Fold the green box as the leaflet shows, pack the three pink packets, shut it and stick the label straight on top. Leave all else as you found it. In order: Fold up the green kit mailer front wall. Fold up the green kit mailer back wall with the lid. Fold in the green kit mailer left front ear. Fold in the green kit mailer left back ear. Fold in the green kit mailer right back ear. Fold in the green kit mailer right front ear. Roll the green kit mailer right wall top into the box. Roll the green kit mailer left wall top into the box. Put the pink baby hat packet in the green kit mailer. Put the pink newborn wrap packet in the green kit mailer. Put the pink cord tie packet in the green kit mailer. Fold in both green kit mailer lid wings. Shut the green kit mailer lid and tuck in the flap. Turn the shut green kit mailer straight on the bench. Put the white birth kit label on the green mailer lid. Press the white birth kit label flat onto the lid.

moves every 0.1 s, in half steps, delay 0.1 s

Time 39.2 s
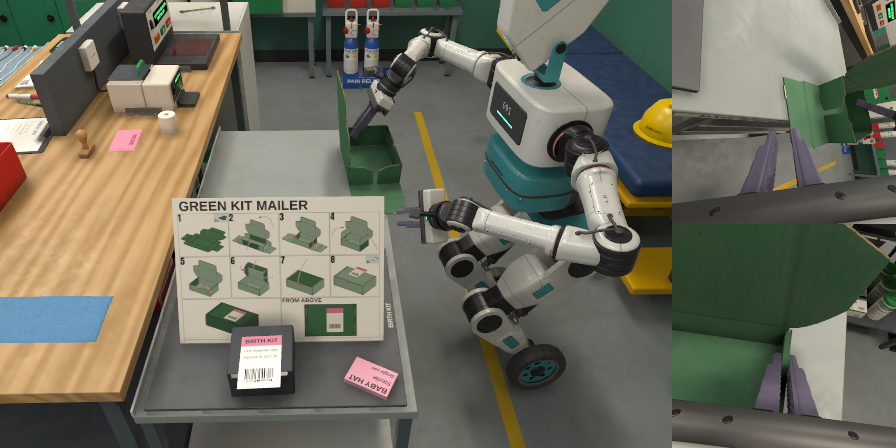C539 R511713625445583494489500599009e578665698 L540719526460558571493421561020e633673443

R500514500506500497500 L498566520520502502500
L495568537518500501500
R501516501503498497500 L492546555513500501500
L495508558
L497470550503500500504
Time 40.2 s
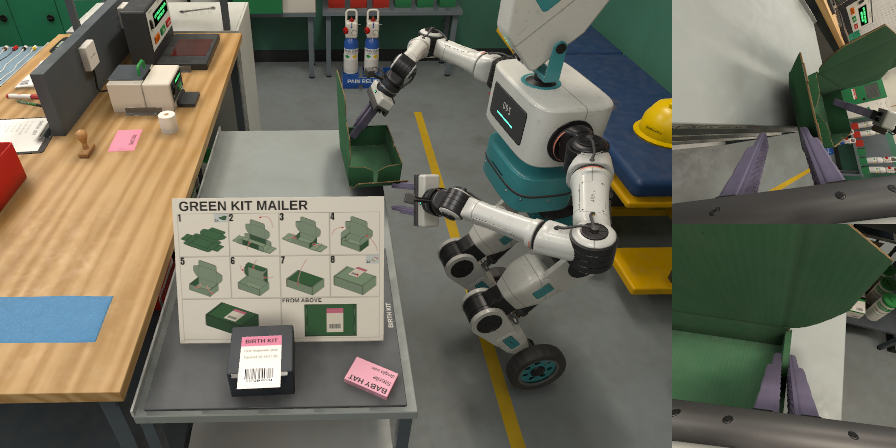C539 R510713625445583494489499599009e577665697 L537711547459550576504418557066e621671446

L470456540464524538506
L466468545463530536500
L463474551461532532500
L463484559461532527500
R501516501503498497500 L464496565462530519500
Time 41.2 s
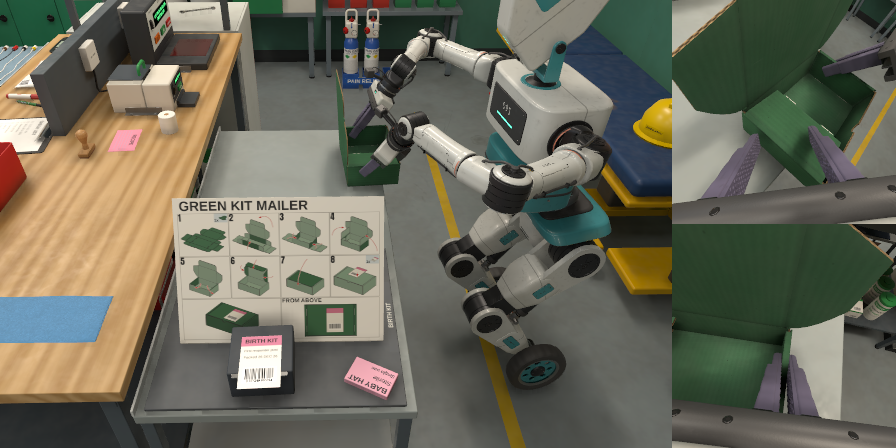C539 R510713625444583496490498599009e577664697 L522708574464578551561478576072e584654475

L497522497444500527500
L494522492440502523500
L491518489438506516500
L491514486438512505500
L494510483442516495500
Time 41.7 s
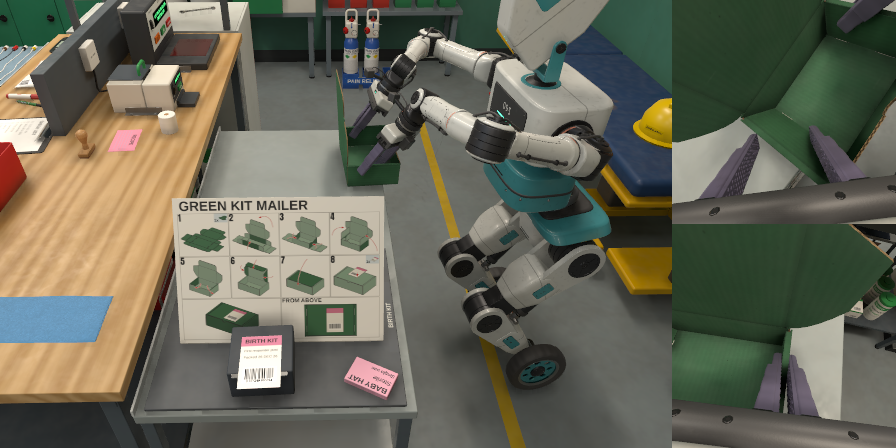C539 R510713625444583496490498599009e577664697 L521712572451587506565532569075e577639498

L495506485449518490500
L497506486459520488500
L504510490471520492500
L505512494483518498500
L506508497
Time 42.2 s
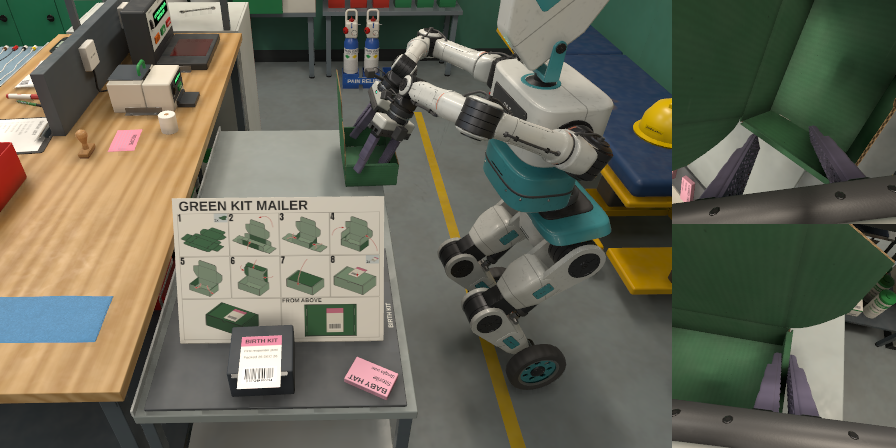C539 R511713625444583496491498600009e576664696 L520712570457589487572543554075e575637510

hold
hold
L494506495484522493500
L490504490479532491500
L493506493483526500500
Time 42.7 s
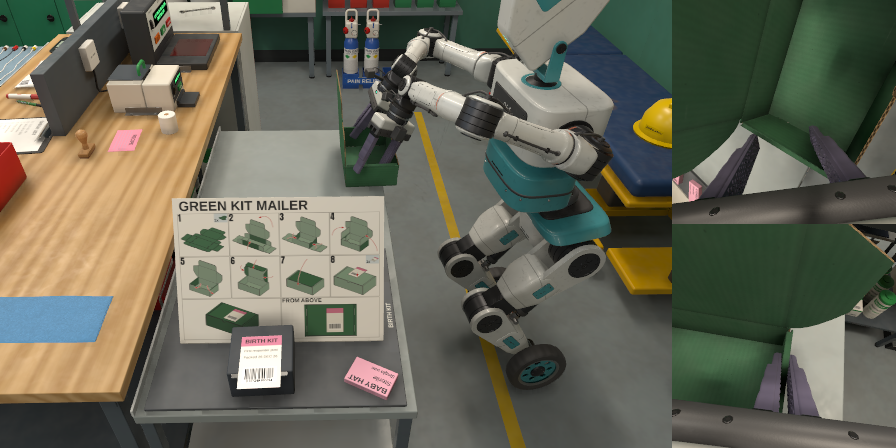C539 R511713625444583497492499600009e576664696 L519711569458589485578544544075e575637511

L500510497488518510500
L504514496489514514497
L504514496491514516500
R500516503 L503512497488516513500
L503512497487514507500
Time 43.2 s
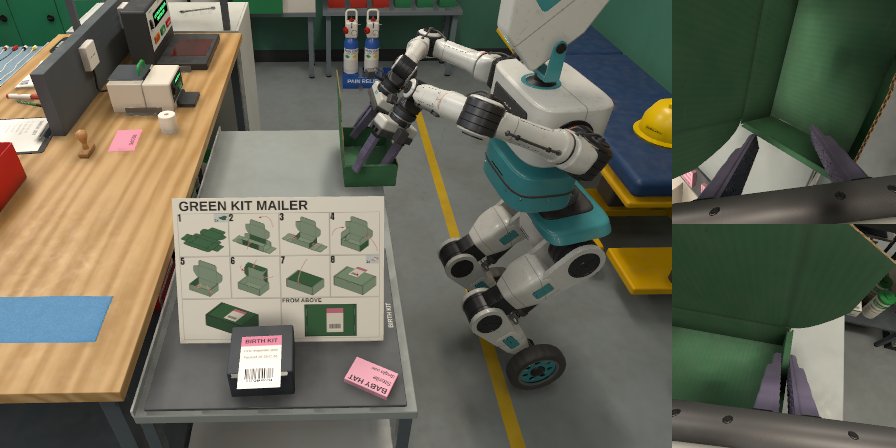C539 R511713625444583497492498600009e576664696 L519712569450585485575551543077e576636510

hold
hold
L500512497489514503507
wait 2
R500516503500492497500 L507488501509490505500e508486494
R502514504497492497500 L513460504524470506500
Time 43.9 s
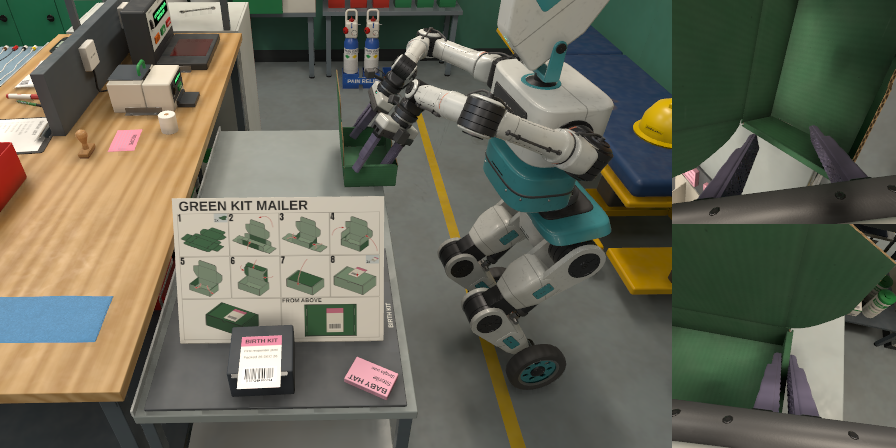C539 R510713625444583496491499600009e576665697 L520711569449585486572551547074e577635509

R502510504 L526432502526470505510
R500508503500496497500 L539426493517478500500
R501506501 L543434463510484495490
L541450434505484494500
L537468406505482494500
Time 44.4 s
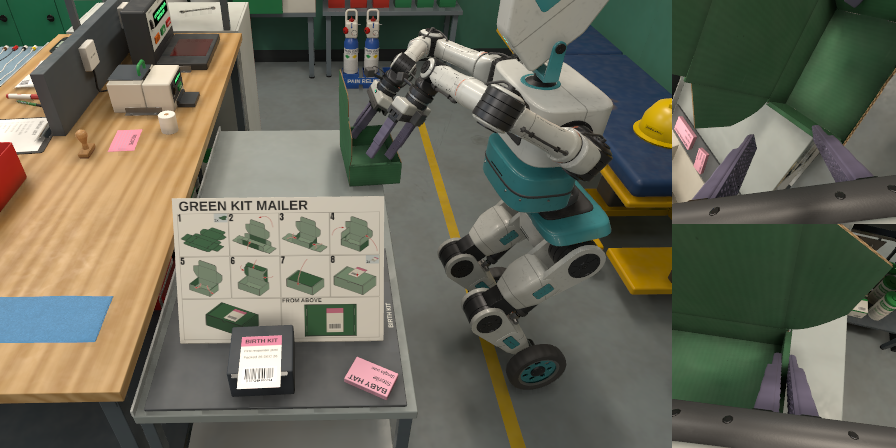C539 R511713625445583493488501599009e578665698 L528694563450586488560544567084e582627502

R496506499 L535482387507480493500
R468506484501504499500e472492477 L533492380505482491500e554502402
R440506468501506499500 L535500379504484493500
R428506460500506497500 L533506377504484496500
R428506460500506497500 L533508377504486496500
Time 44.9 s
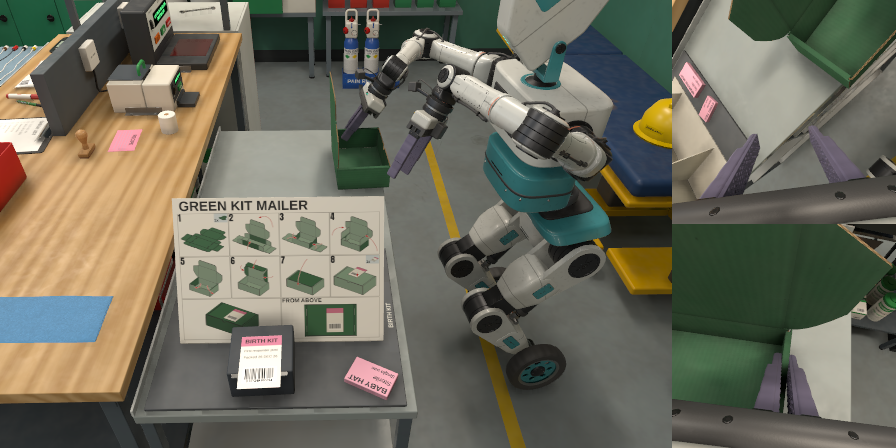C539 R500713619445584496493500600009e569664690 L539691528457589485549537579074e600629470

R428506460501508499500 L533510380505488494500
R427506458500508500500 L533512380507488496500e587546420
R427506458500506500500 L532514379506488497500e591550429
R428506460500506500500 L533514380504490498500e593556442
R428506460500506500500 L533514380504492496500
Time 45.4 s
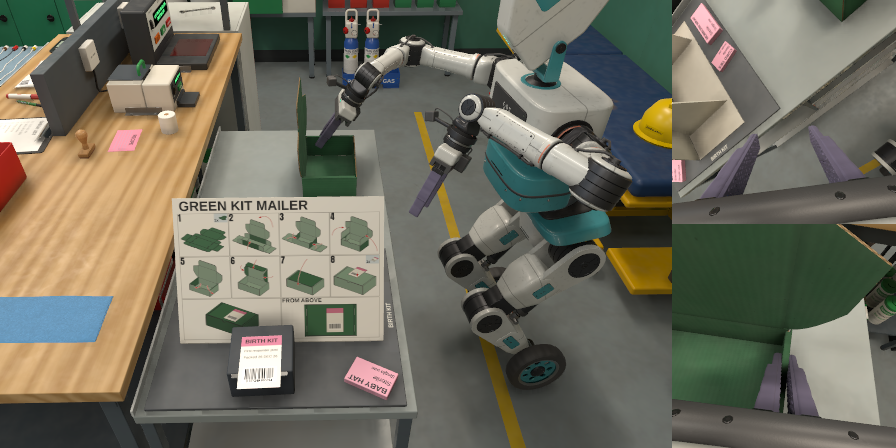C539 R480713608445584500501500600009e557663671 L549694495461591487541530586074e625643448

R431506462500506500521 L533514380506492497500
R457506476 L532516382504490498500
L532516382504490498500
L532512382507492498500
R503496500 L533514380507494498500
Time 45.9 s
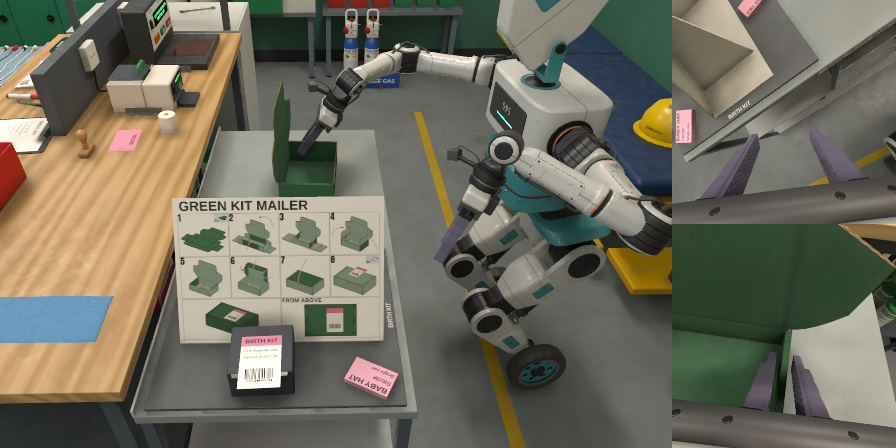C539 R470714603446584502504500600030e553664661 L558698461463592490535524591074e648661442

R528460499 L533514380504494498500
R557426498500498500503 L532514382504494498500
R578420499499494501500e520458540 L532512382506494500500
R589432499497492500504 L532512382507494498500
R599444500496488499500 L532510382507496498500
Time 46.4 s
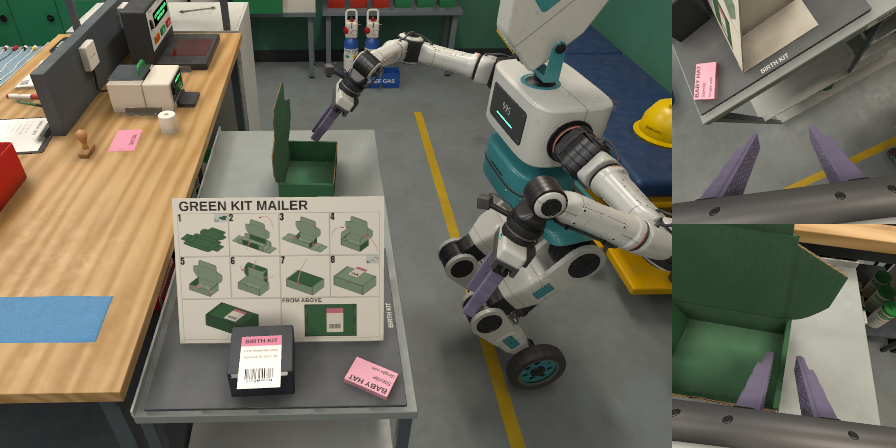C539 R487697603444583499500502600037e557656669 L568701428465593495531516594074e659669442

R605452500494486500504 L532508382506496500500
R608454500494484500500 L532506382506496500500
R608454500494484500504 L528504383506496500500
R596460500496486499500 L524504393506496500500
R586466499496488499500 L523502406504496498500
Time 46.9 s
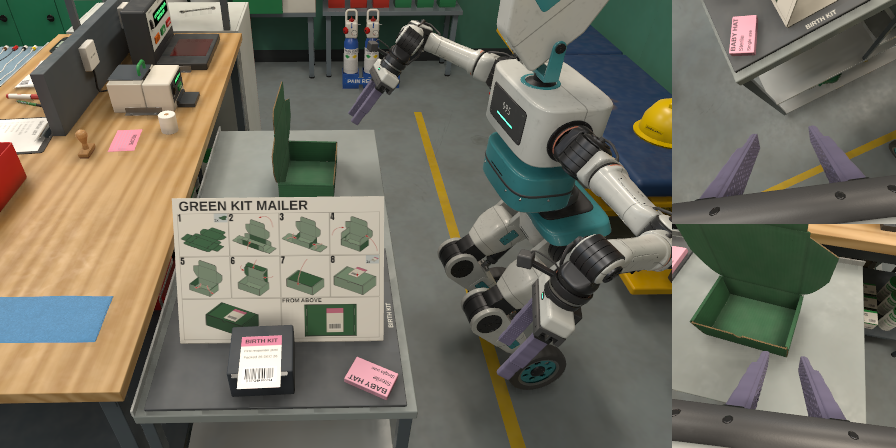C539 R513685603444582487487507599045e564653681 L576703399465594502528509596074e656667442

R569474499496490499500e522482521 L516500425501498499500e450464500
R537486502e513488512 L506498462
hold
hold
hold
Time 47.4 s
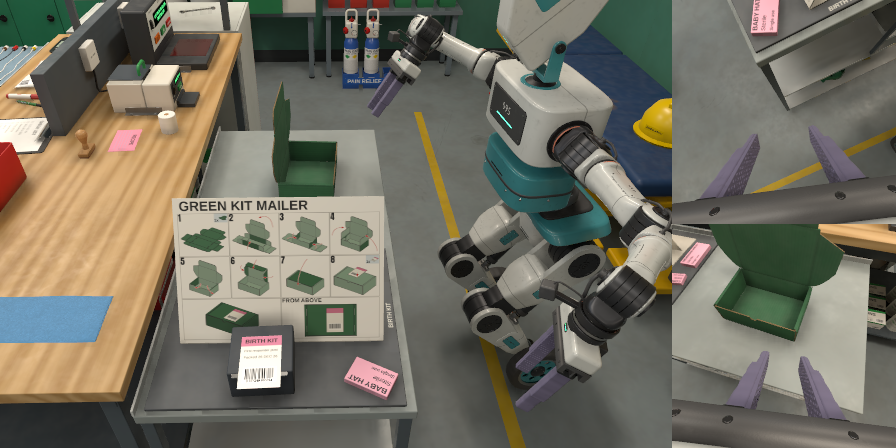C539 R524680603445581482482509598045e568650685 L579704386465594503527507596074e647661442

hold
hold
L499500499
hold
L499500499
hold
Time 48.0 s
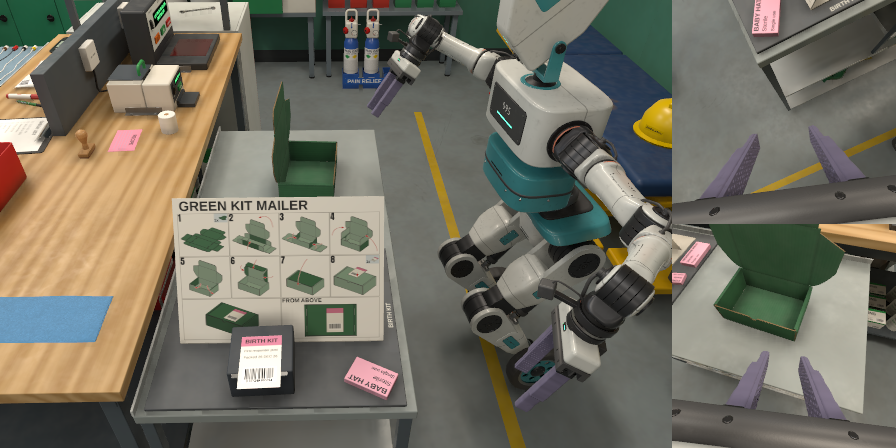C539 R524680603445582482482509598045e568650685 L579704386465594503527507596074e646661442

hold
hold
B507500493
B521500481
L493500502 B536499467
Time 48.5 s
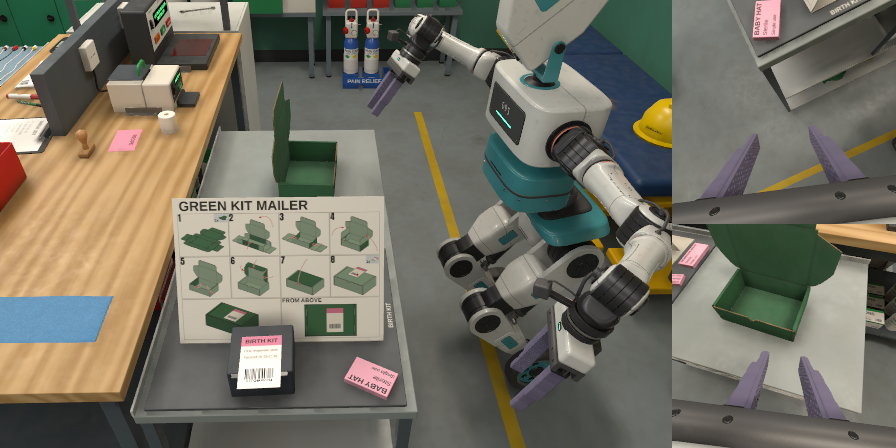C539 R522680605444581484485509598045e567650687 L571703387465594504529507595074e639661441

B546498458
R497502503 B550498455
B546498458
B536499467
B520500481
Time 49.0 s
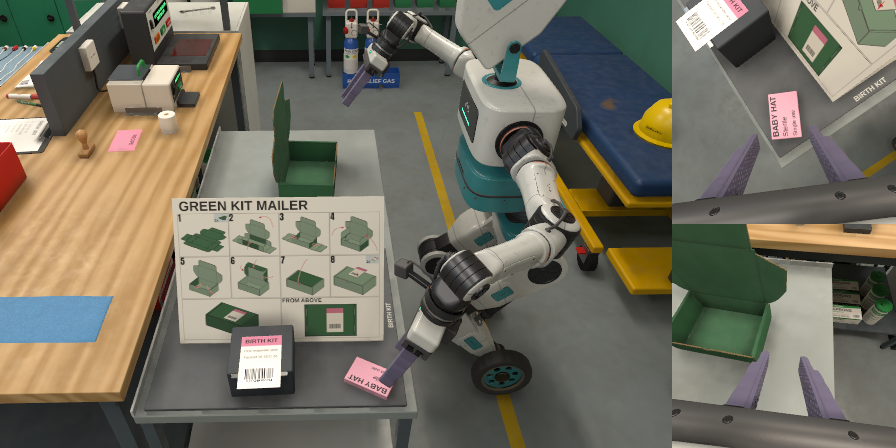C539 R503681622443582492499509600045e561650695 L519704399467594509543507590074e599660442

hold
R504496496 L506498497
L504498498
hold
hold
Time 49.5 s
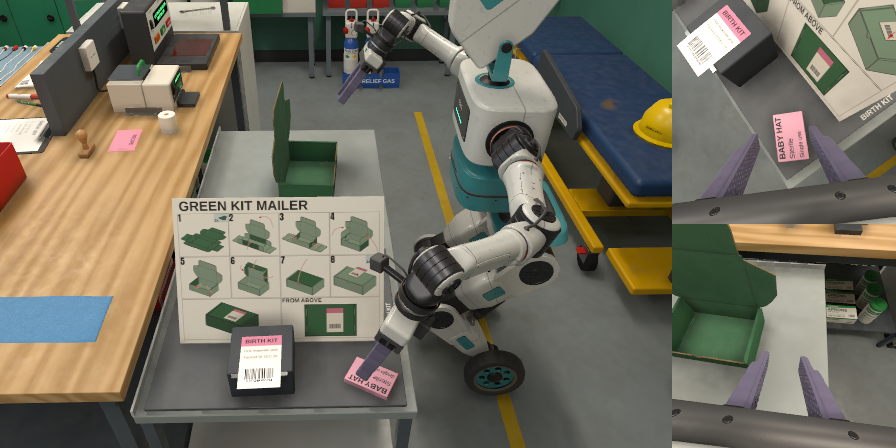C539 R501680624443582493501509600045e560650697 L514703401467594509545507589074e590661443

hold
L504552504
L509596508
L509578505
L503534503501500501480
L499510501
